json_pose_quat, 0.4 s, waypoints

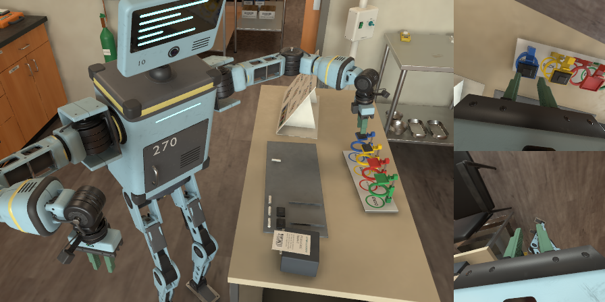R 334 -403 205, 0 -2 -100, -80 -59 1, 29. L 394 674 171, 9 8 -99, 74 -68 1, 35. Base. Camera 968 -537 992, -60 52 -60, 66 75 -1
{"right": {"position": [0.334, -0.403, 0.205], "rotation": [0.008, 0.893, -0.450, 0.003], "gripper": 0.029}, "left": {"position": [0.394, 0.674, 0.171], "rotation": [0.019, -0.914, -0.401, -0.056], "gripper": 0.035}, "base": [0.000, 0.000, 0.000]}

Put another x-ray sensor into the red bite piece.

{"left": {"position": [0.395, 0.526, 0.157], "rotation": [0.012, -0.921, -0.388, -0.034]}}
